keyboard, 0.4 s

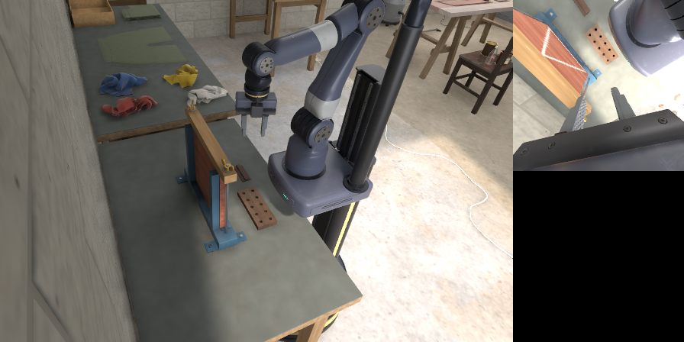R 33 598 844, 0 100 0, 100 0 8, 45. Base. Camera 1789, 5 67 75, 100 -7 0

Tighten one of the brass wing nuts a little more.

esc
